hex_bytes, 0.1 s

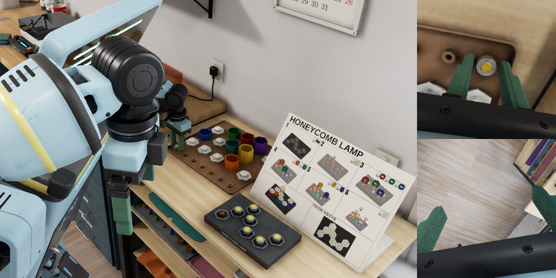R -90 428 476, 0 100 0, 15 0 99, 110. L -81 901 1304, 1 100 0, -66 1 76, 33. Base. Camera 927, 2 55 83, 100 -4 0

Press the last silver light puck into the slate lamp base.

800800800800800800000800800800800800800FFF800800800
